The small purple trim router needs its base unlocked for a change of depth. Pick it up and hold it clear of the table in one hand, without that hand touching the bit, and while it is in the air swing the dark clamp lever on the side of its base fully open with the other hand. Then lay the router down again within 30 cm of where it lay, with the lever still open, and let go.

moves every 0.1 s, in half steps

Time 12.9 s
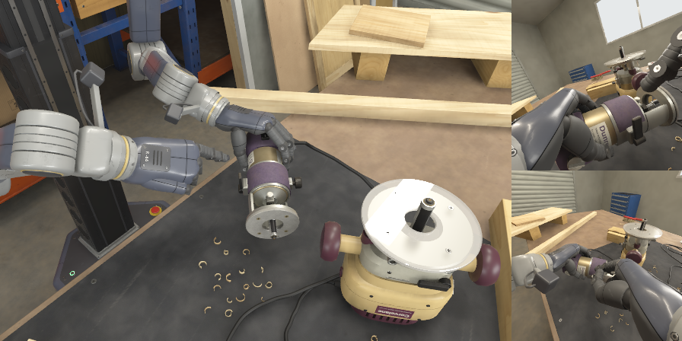C545 R474617371509581557600492495000t533578594i529606624m506541564r491537559l478538554e384621369 L509634387542580457413549507053t517497625i520426625m503431626r488431621l473414609e434631480

R517518528503498499500 L496484505496502500500
R514514522503498499500
R508508515 L496486505495500502500
R503502508
hold
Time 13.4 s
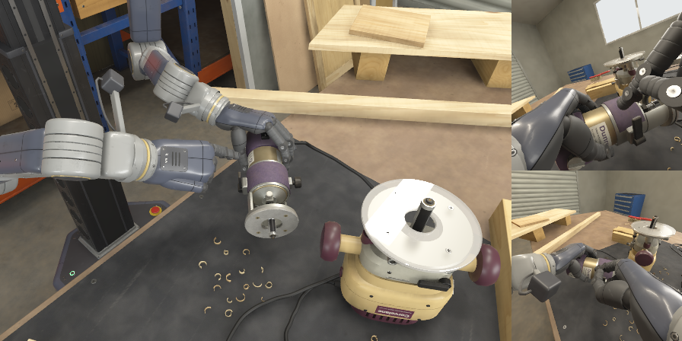C545 R478621376509580559600492496000t533578594i529606624m506541564r491537559l478538554e386622371 L509633387541580456413549507053t517497625i520426625m503431626r488431621l473414609e434631480

hold
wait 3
R494496504 L495484502
hold
hold
L496488505495500502500
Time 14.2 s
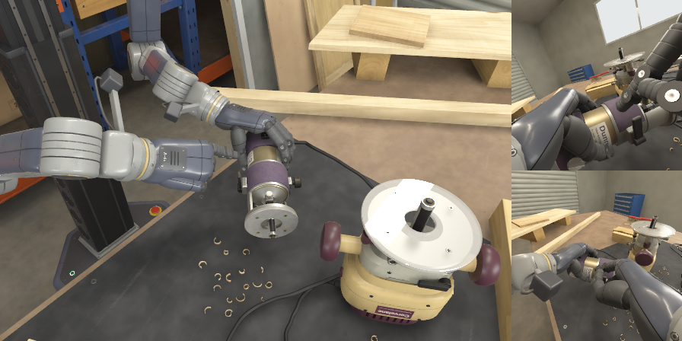C545 R478621376509580559600492496000t533578594i529606624m506541564r491537559l478538554e385622371 L509633387542580456413549507053t517497625i520426625m503431626r488431621l473414609e434631480

hold
L496486505496502500500
R497498501502500501500
R504498491508492506500
R515498478515484514500
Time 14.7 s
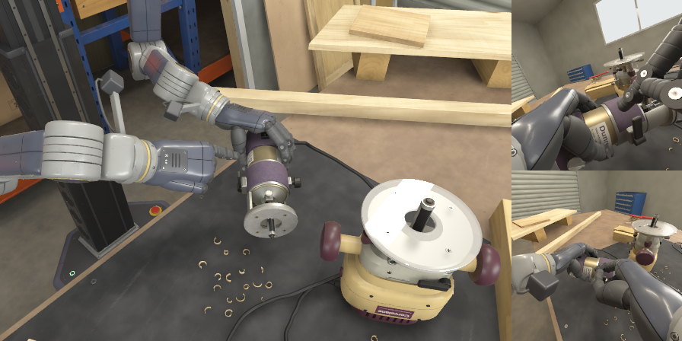C545 R478621375506578562600494498000t533578594i529606624m506541564r491537559l478538554e387620369 L509633387541580455413549508053t517497625i520426625m503431626r488431621l473414609e434631481

R518498471519482520500
R518500471519482520500
R516514485514486513500
R507528503507492508500e516484490
R497530512
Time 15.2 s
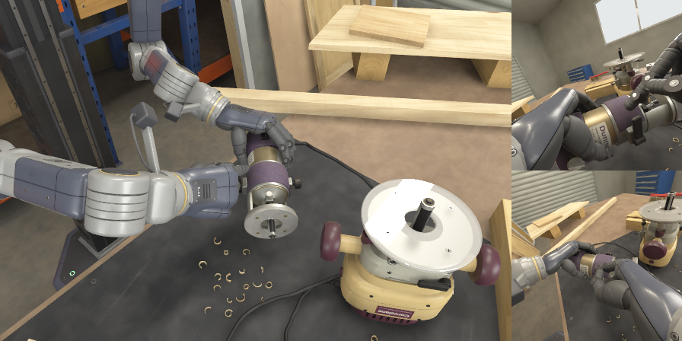C545 R483624370485568572599508513000t533578594i529606624m506541564r491537559l478538554e397611360 L509633386541580455413549508053t517497625i520426625m503431626r488431621l473414609e434632481

R490522511
R487516509
R484514506i500503497
R480508504i500503497
R479504503
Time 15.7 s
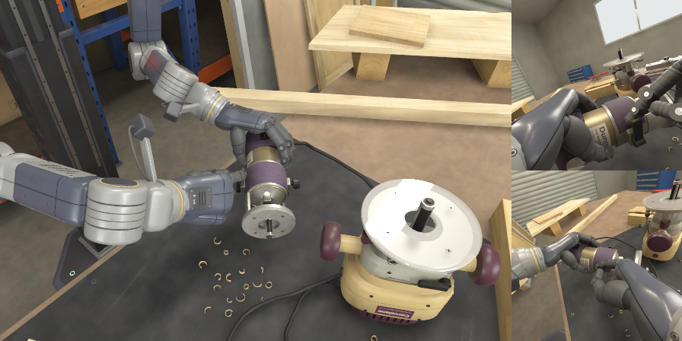C545 R480629371485568572599508513000t533578594i530612621m506541564r491537559l478538554e394613362 L509633386541580455413549508054t515498624i520427625m503432626r488431621l473414609e434632481

R479500501i499499499
R479498501i498498500
R480498499i498494502
R482500500i498490504
R482500500i498488505
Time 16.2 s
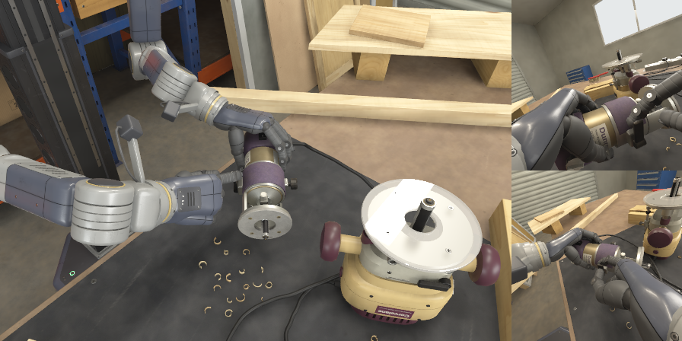C545 R476629371485568572599508513000t533578594i530619616m506541564r491537559l478538554e391615363 L508633386541579455414549509054t515499624i520428625m503433626r488432621l473414609e434632481

R481500498i497487506
R483504498i497485506 Lr500505499l499503501
R487508500i497485507
R491514500i497486505
R497516501i499494502
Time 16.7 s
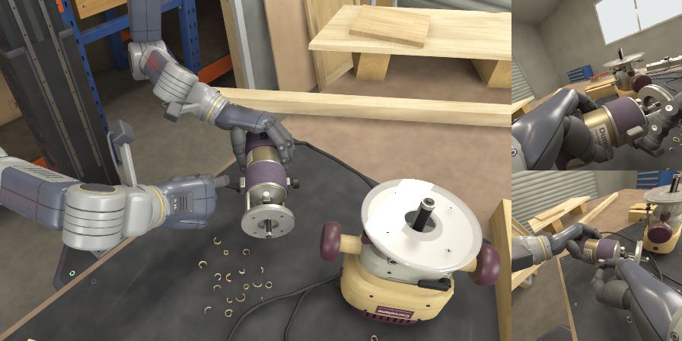C545 R473632371485568572599508513000t533578594i528606622m506541564r491537559l478538554e389617364 L509633387541579456413549508054t515499624i520428625m503433626r488432622l473414609e434632481

R499516502
R498516504i499499501
R497510505i499501500
Ri499502500 L494484504495500502500
Ri498503500
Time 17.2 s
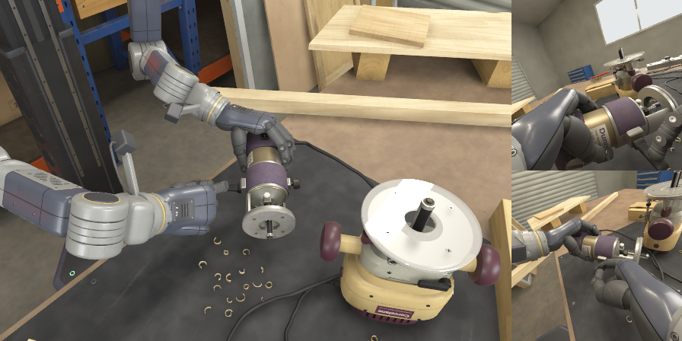C545 R473635371486568572599508513000t533578594i529604623m506541564r491537559l478538554e389617365 L509633387542579456414550508054t514499624i520428625m503433626r488432622l473414609e434632481

R498500504i498503499
R497498501i498502499
R491484491i498502499
R483468476i498502500
R477454460500502500500i500502500 L495492506494494504500
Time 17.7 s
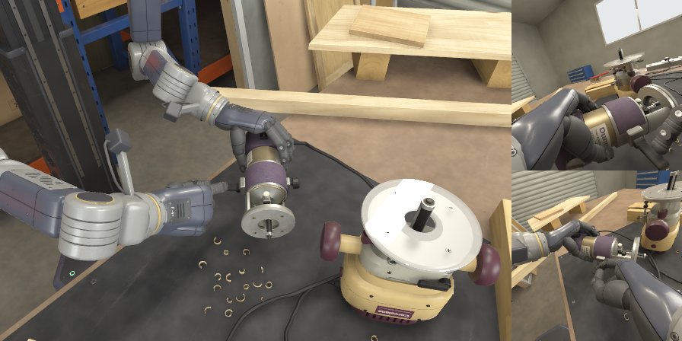C545 R472632368485568572599508513000t533578594i527609622m506541564r491537559l478538554e389616364 L509633386541579455413549507054t515499624i520428625m503433626r488432622l473414609e434632481

R475452450500504500500 L497502507492488503500
R473456440500510500500i501501499 L495512506490482502500
R475460432500514500500 L494520508488476503500
R474464430500516500500 L493526510488470503500
R476466431500516500500e489474468 L493530510486466502500
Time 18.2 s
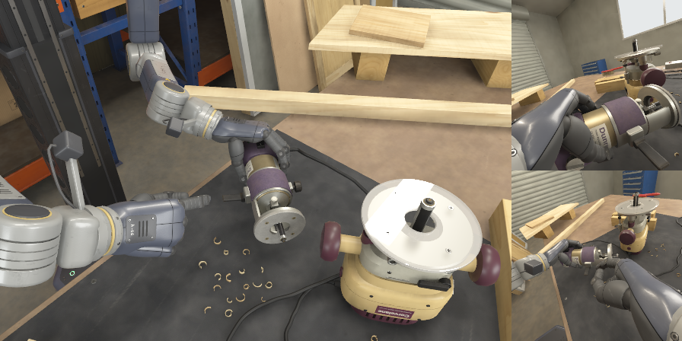C545 R466621350493568573600508502000t533578594i528610621m506541564r491537559l478538554e387611357 L509640388549577459413548487054t515499624i520428625m503433626r487432622l473414609e433631478

R479472446500512500500e490476471 L492536507486466502500
R484480464500508500500 L494540508487470500500
R491490482 L497538507489480499500e487492472
L497532507494490499500
R499498506498500499500 L495524506496496500500
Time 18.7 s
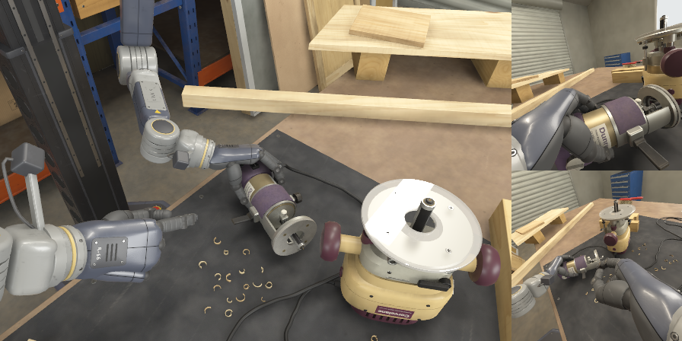C545 R463617340498567574600508496000t533578594i528610621m506541564r491537559l478538554e385608352 L508653388557574465418545464054t515499624i520428625m503433626r487432622l473414609e429630471

L497516507
L497508505
L496502503
L496500503
L496500503
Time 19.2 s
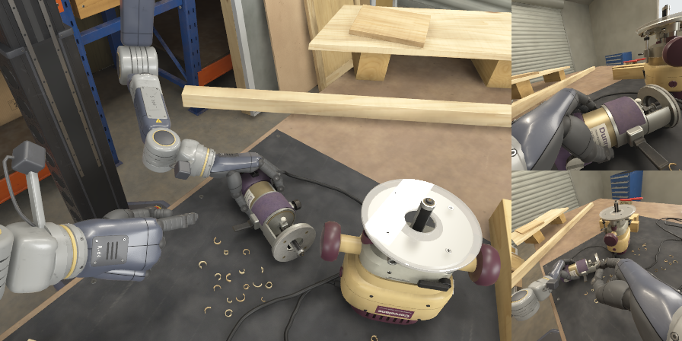C545 R463617341498568574600508495000t533578594i528610621m506541564r491537559l478538554e385608353 L508658389557574465419545463054t515499624i520428625m503433626r487432622l473414609e430630471

L496502503
hold
hold
hold
R498496504
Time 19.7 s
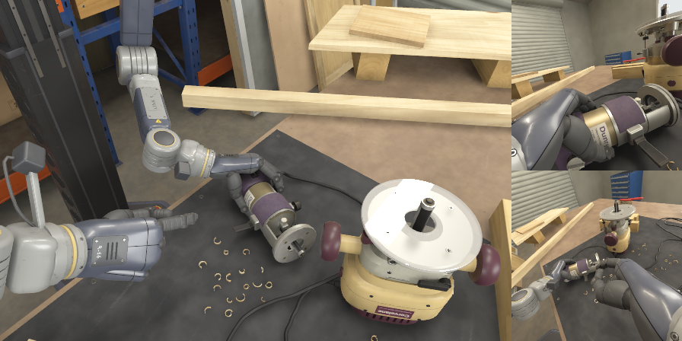C545 R463617341498568574600508495000t533578594i528610621m506541564r491537559l478538554e385608353 L508659388557575465418545463053t516498624i520427625m503432626r487432622l473414609e430630470

hold
Lt500455492r500506498
R500496504
hold
L498500508
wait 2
L501508507499500497500t498478499i500512497m501507497r500503499l500501500
Lt500498500i500501500m500501500r500501500l500501500
Lt500501500i500499500m500499500r500499500l500499500
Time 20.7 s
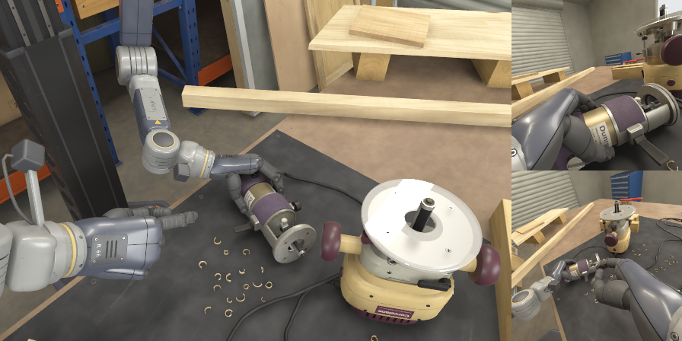C545 R463616341498568574600508495000t533578594i528610621m506541564r491537559l478538554e385608353 L508659388557575466419546464055t517498624i520426625m503431626r487432622l474414609e430629470

Lt499503500i500498500m500498500r500498500
Lt499503500i500497500m500496500r500497500l499493499
Lt499505500i500490500m500495499r500493500
Lt498510499i500482500m500481500r500476500l499490496
Lt498510498i501478500m501472500r500473501l499488494
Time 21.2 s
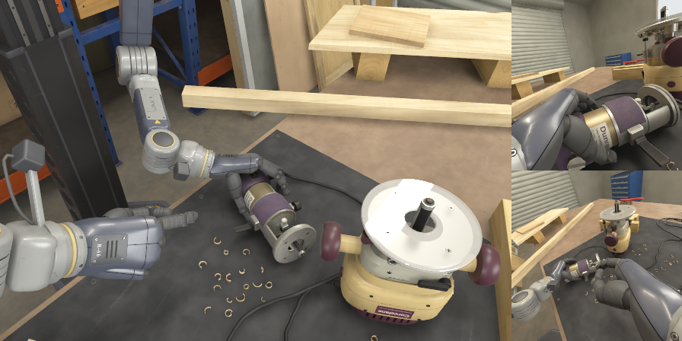C545 R463616341498568574600508495000t533578594i528610621m506541564r491537559l478538554e385608353 L508658388558574465419546463077t517505624i520411626m503417626r487414623l473402606e430629470

Lt497509498i501480499r500477501l499489494
Lt496510497m501483499r500485499l499492495
L497506507t496511496m500491499r500491499l500499499
L490498511t496512495l500501501
L481486516t496509496
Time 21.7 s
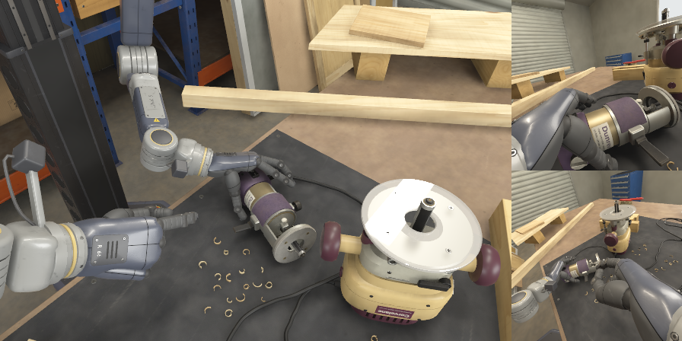C545 R463616341498568574600508495000t533578594i528610621m506541564r491537559l478538554e385608353 L507657389558574465419546463096t515516621i521395624m504394625r487393622l472394601e430630471

L474474521502500501500t498503498l500502501
L469460523500500500500t500496502l500501501
L467450522497500496500t501495503
L466440524495500491500
L466432524494500486500
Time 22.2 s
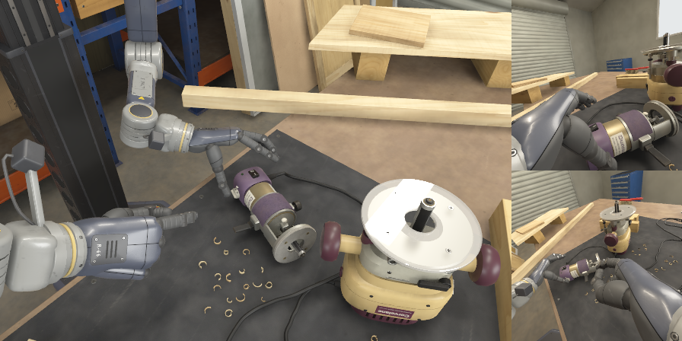C545 R463616341498568574600508495000t533578594i528610621m506541564r491537559l478538554e385608353 L498643395561570463421548462096t514513622i521395624m504394625r487393622l472395602e432631480

L467432522492500485500t501499501
L471436519492498485500
L477448516493498488500
L483462512494500490500
L489478508
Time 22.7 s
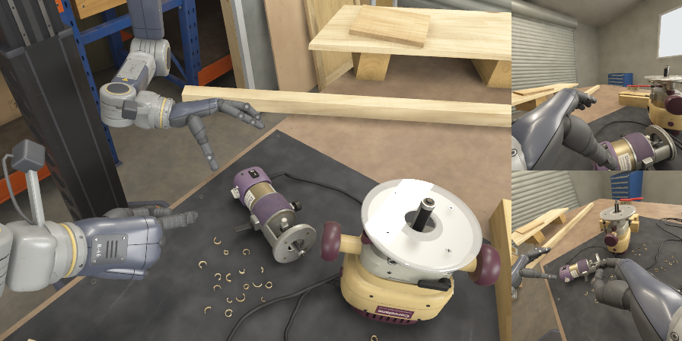C545 R463616341498568574600508495000t533578594i528610621m506541564r491537559l478538554e385608353 L492629398568560458427554458096t515512623i521395624m504394625r487393622l472395602e435632485

L497492505499500497500
hold
hold
hold
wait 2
L501502503
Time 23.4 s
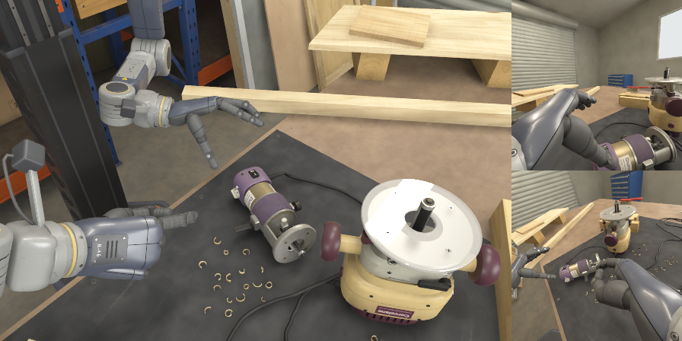C545 R463616341498568574600508495000t533578594i528610621m506541564r491537559l478538554e385608352 L492629399569559459428555458096t515512623i521395624m504394625r487393622l472395602e436632485

hold
L500500504
hold
hold
hold
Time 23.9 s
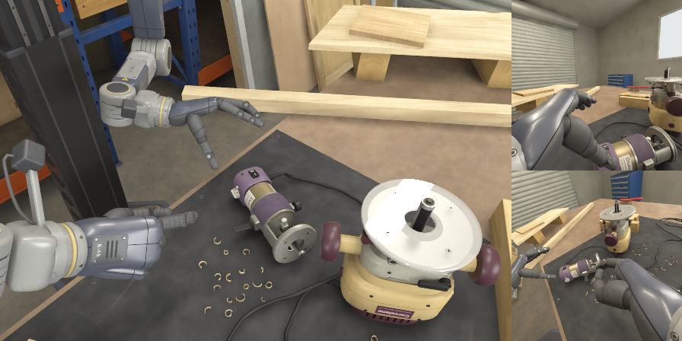C545 R463616341498568574600508495000t533578594i528610621m506541564r491537559l478538554e385608352 L492629399569559459428555458096t515512623i521395624m504394625r487393622l472395602e436632485

hold
hold
hold
hold
hold
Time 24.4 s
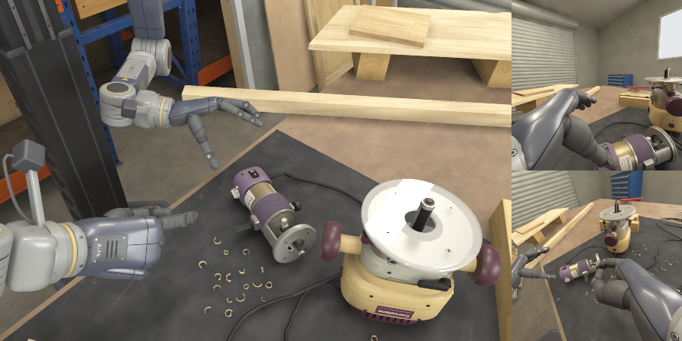C545 R463616341498568574600508495000t533578594i528610621m506541564r491537559l478538554e385608352 L492629399569559459428555458096t515512623i521395624m504394625r487393622l472395602e436632485

done
